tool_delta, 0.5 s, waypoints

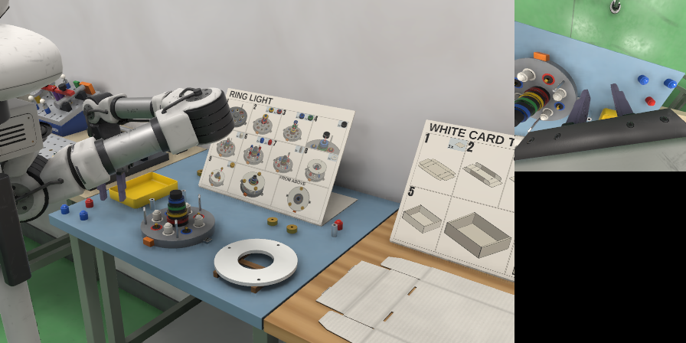R -368 580 1254, 1 100 0, -98 1 17, 39. Base. Camera 668, -1 38 92, 100 2 0

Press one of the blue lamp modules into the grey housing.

R446666540499500508500
